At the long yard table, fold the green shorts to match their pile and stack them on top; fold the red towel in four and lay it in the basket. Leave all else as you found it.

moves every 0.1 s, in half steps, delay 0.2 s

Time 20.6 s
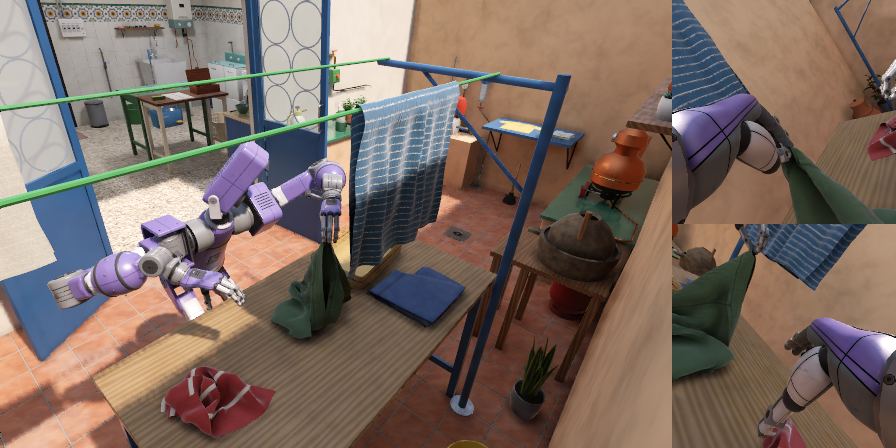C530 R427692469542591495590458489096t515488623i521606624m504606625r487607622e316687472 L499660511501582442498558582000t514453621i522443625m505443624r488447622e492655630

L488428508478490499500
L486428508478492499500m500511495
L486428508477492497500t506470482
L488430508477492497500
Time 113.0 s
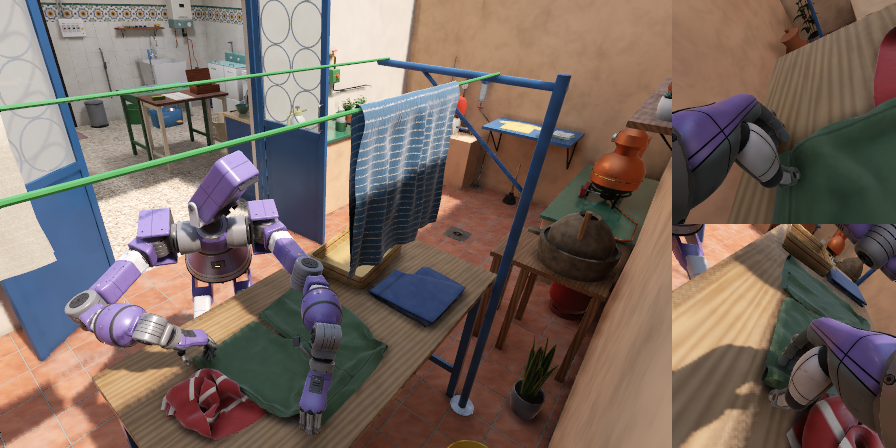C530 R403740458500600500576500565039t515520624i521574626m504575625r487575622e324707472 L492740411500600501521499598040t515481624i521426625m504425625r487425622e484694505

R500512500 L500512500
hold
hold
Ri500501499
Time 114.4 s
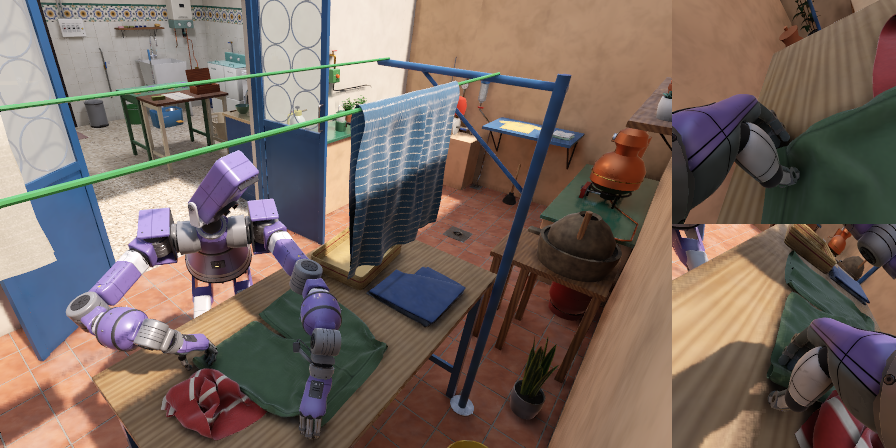C530 R403744458501600500576499565038t515520624i521574625m504573625r487573622e323709472 L492743411500600500521499598038t515480624i521427625m504427625r487426622e483696505

Rt500509499i500495500m500497500r500497500 L499508498t501491498i500505499m500504499r500504500
Rt499493501i500501501m500500501r500501500 Lt501489497i500507498m500506499r500504500
R499506498t500500501r500497500 L500506500t501492498i500506499m500504499r500504500
Rt500504499i500498500m500499500r500497500 Lt500497500i500501500m500502500r500503500
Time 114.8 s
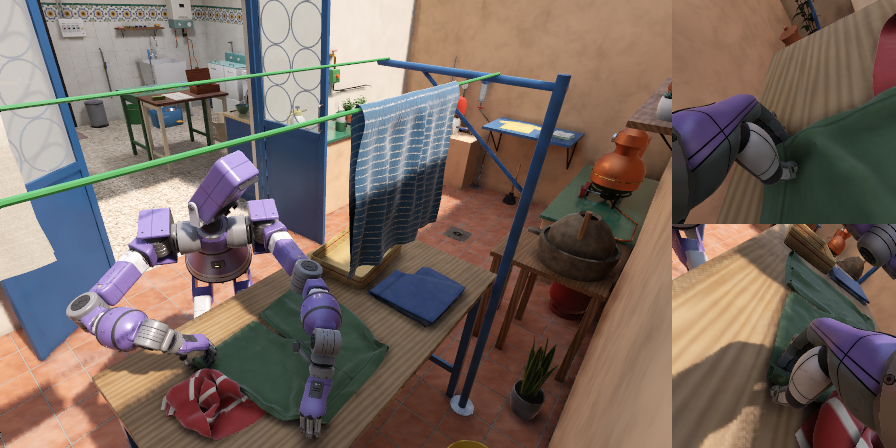C530 R403744458501600500576499565027t515529623i521570625m504571625r488569622e323709472 L492744411501600501521499598023t515470623i521434624m504431624r487433622e483696505

Rt501505499i500498500 Lt500502501r500503500
Rt500503499i500499500 L499506498t500504502i500498501
Rt500499500r500499500 Lt500504502m500500501r500502500
Rt500497501 L502508499t500505502i500499501
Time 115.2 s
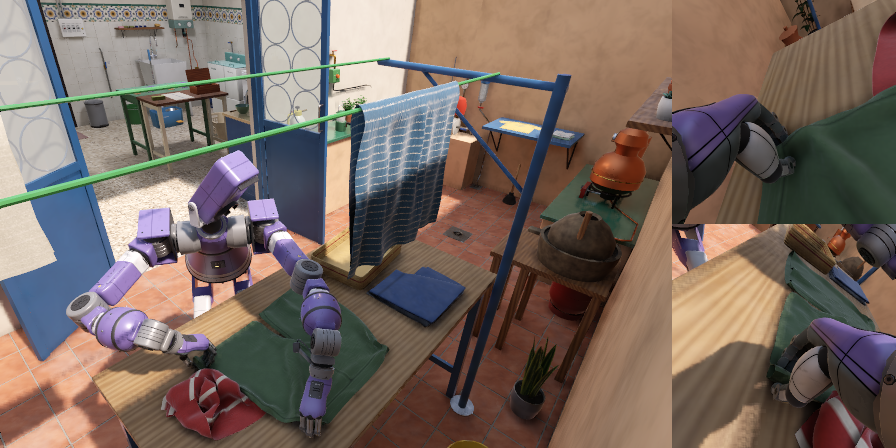C530 R403744458501600500576499565024t515531623i521570625m504570625r488567622e323709472 L492744411500600500521499598018t516467622i521435624m504433624r487436622e484696506

Rt500500501 Lr500501500
Rt501507499i500496500m500497500 Lr500499500
Rt501515496i500491498m500495499r500499500 Lt500506501i500499500r500496500
Rt501514496i500491498m500495499 Lr500495500
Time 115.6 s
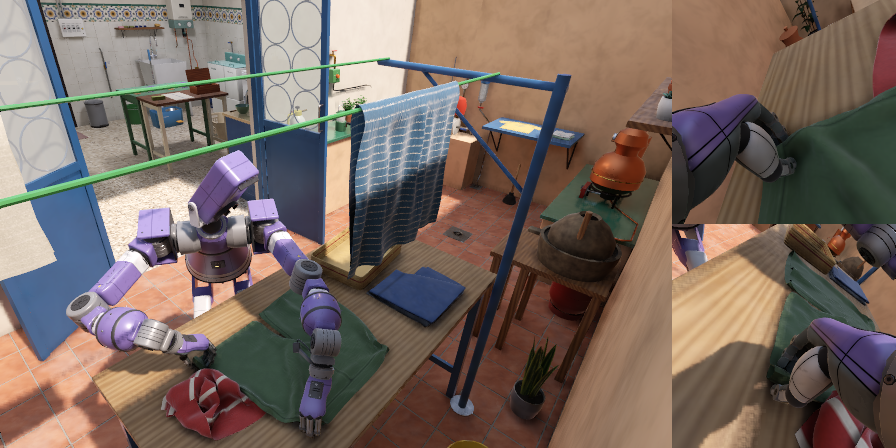C530 R403744458501600500576499565026t515529624i521570625m504570625r488566622e323709472 L492744411500600500521500598020t515468623i521434625m504433625r487437622e483696505

Rt501513496i500491498m500495499r500498500 Lt500503501i500502500m500503500r500499500
Rt501513495i500491498m500494499r500497500 L501508502t500498500m500502499r500504500
R500506500t501509496 Lt501489497i499508498m500504498
Rt501505498r500497500 Lt502480493i499512496m501506498r500504500
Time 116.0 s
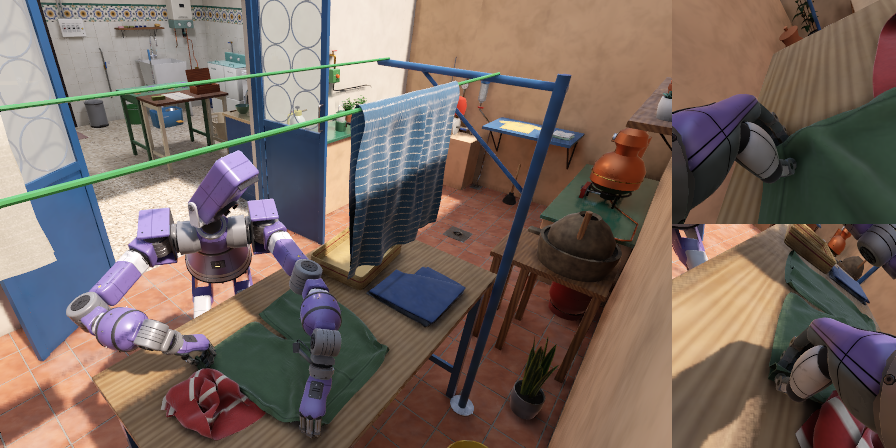C530 R403744458501600500576499565004t516544620i521562623m504564624r488564622e323709472 L492744411500600500521500598020t515468623i521434625m504434625r487433622e483696505

Rt501507498i499493499m500497500r500497500 Lt503476491i499514495m501507498
R497506499t502511495i499490497m500496499 Lt504473487i500515494m500509497r500502500
Rm500496499r500498500 Li500514495r500502500
Rt502509496i500491497m500496499r500498500 L499506498t503480490m500506498r500503500
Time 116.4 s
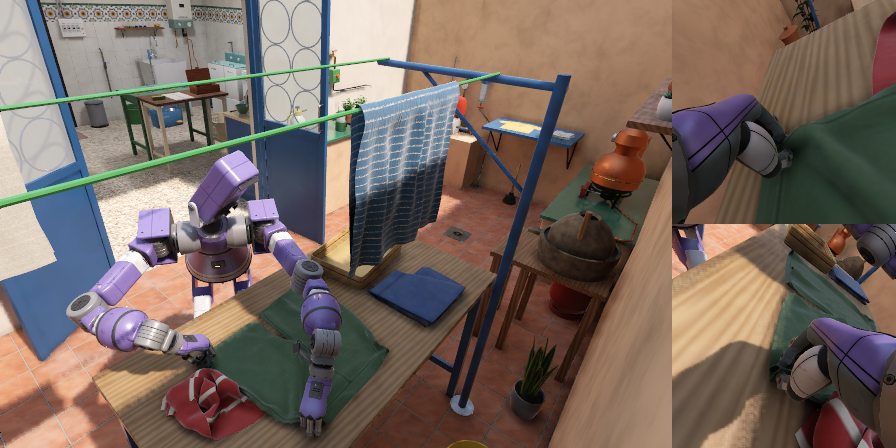C530 R404744458501600500576499565000t515545620i521560624m504561624r488561622e323709472 L492744411501600500521499598001t516456620i520442623m505439623r487438622e484696506

Rt501506498i500493498m500497499 Lt502483492i499513496m501505499r500503500
Rt501504499i500494499m500498500 Lt501487495i499511497m501503500r500503500
Rt502508497i500492498m500497499r500499500 L499508498t501484493i499512496m500504499r500503500
Rt503519491i500485495m500493498 Lt501482492i499513496m500505499
Rt504524487i499482493m501491497r500498500 Lt502477488i499517493m500507497r500502500
Rt504527485i499481492m501490496 L500508500t503472484i499520491m500509496
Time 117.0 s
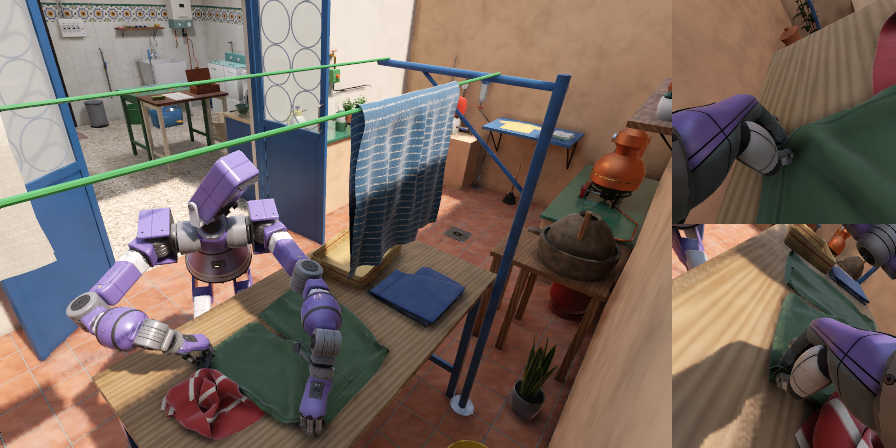C530 R403744458501600500576499565000t515545620i521560624m504560624r488559622e323709472 L492744411500600500521500598000t517456621i521442624m504442623r487443622e484696506

Rt504528484i499479491r500498500 Lt503471483i499520491r500501500
R499506498m500489495 Lt503470483i496520491m501509497r500501500
Rt504528483r500498499 Li491517493r500502500
Rt503528483m500488495 Lm501510497
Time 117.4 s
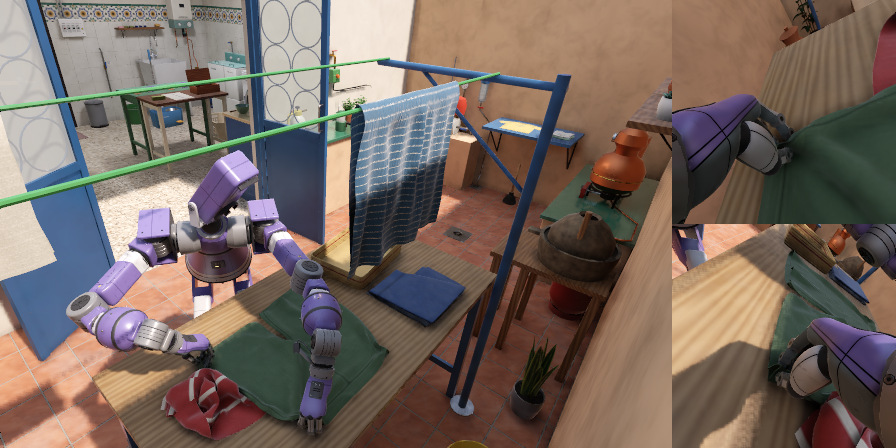C530 R403744458501600500576499565000t517546621i524559625m504560625r488557622e323709472 L492744411500600500521500598000t516453620i530446623m503444623r487445622e484696506

Rr500498500 L502508499500500500500t504472484m500510496r500502500
Rt503528483 Lt505472483i493519491m500511495r500502500
Ri493480491 Lt506471483m501511495
Li495521490r500502500
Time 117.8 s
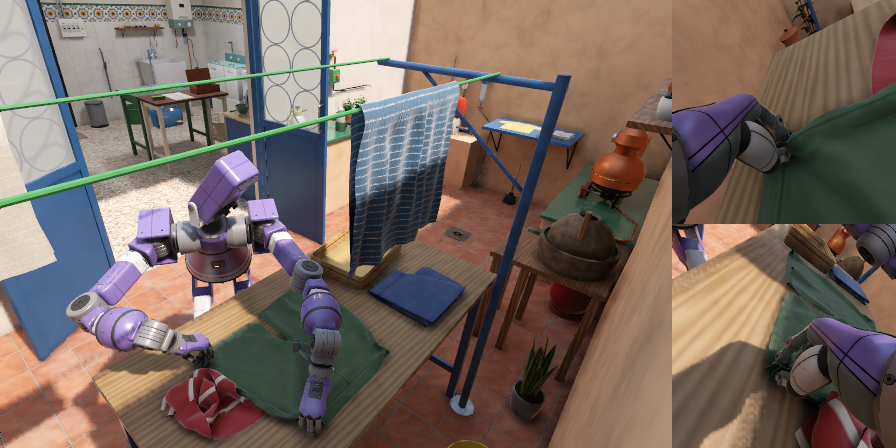C530 R403744458501600500576500565000t517547621i527558624m503558624r488555622e323709472 L492744411500600500521500598000t514453621i526445624m503444624r487447622e484696506

Rm501489495
Rt503528483i491482492r500499500 Li500523489m502513494
hold
R498504501m502489495 L500508500
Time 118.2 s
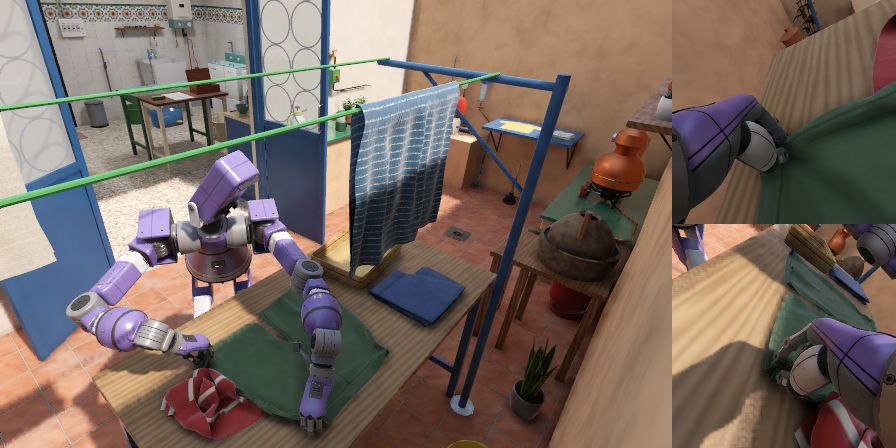C530 R403744458501600500576500565000t517548621i529556624m503557624r488554622e323709472 L492744411500600499521500598000t511452621i522444625m504442625r487449622e484696506

R500500500t503529483r500499500 L501506502500500500500
R501492502 L502500504498500501500
R504480505i490482492 L503490507496500502500t509471482
R505466506m500488494r500499499 L504478509494500501500
R508456507i492480490 L506470513490498502500
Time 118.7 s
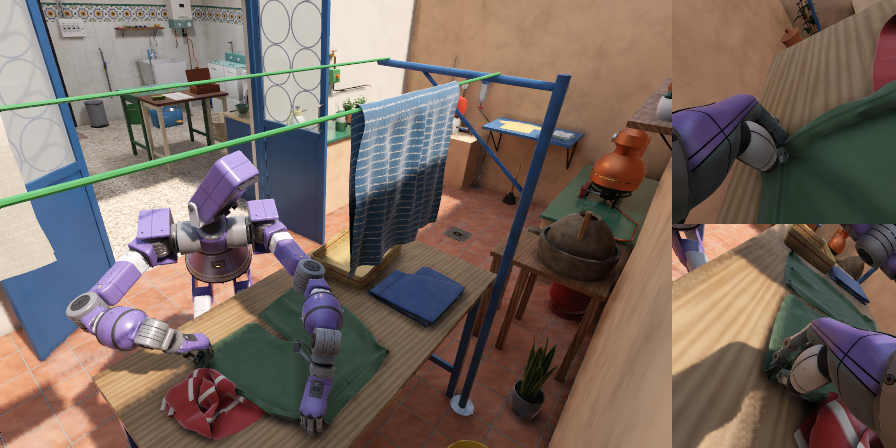C530 R404742458500600500576500565000t517549621i530556624m504558625r488554622e323709472 L492744411500600499521501598000t511452621i522444625m504442625r487449622e485697507

R509454511501500502500i496477489 L507468515488498503500
R510452513i498476489r500499500 L509468516488498503500
R513452514 L509468516486498504500
R514454516 L509468516486498504500
